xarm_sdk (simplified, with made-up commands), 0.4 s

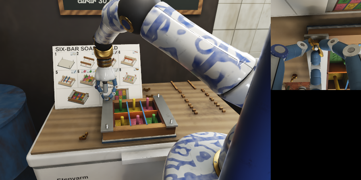R 520 339 940, 0 0 -100, -54 -84 0, 12, tips 0 -14 146, 13 7 146, -11 6 144. Base. Camera -184 301 1336, 88 -11 -46, -12 -99 1
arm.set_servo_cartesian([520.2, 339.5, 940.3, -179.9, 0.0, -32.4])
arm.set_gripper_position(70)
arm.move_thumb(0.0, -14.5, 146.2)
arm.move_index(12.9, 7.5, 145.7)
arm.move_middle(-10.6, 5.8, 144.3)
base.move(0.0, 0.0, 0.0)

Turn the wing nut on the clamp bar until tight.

arm.set_servo_cartesian([520.8, 338.9, 939.0, -179.9, -0.3, -58.8])
arm.set_gripper_position(91)
arm.move_thumb(0.0, -16.7, 146.2)
arm.move_index(14.0, 8.1, 145.7)
arm.move_middle(-12.2, 7.1, 144.1)
base.move(-0.1, 0.0, 0.0)
